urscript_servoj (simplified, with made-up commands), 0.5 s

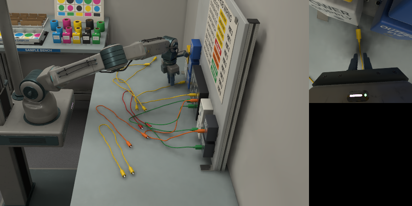R joints 12 62 65 73 -58 70 29, 674 221 23, 12 5 -99, 38 -92 0, 16. Torso joints 444. Base. Camera 495 -1257 968, 5 81 -59, 100 -3 4
servoj([0.2073, 1.0748, 1.1260, 1.2714, -1.0195, 1.2299, 0.5055])
rq_move(217)
set_torso([0.444])
set_base([0.000, 0.000, 0.0000])

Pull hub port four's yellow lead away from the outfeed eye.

servoj([0.2062, 1.0802, 1.1180, 1.2786, -1.0240, 1.2167, 0.5099])
set_base([0.000, 0.000, -0.0002])
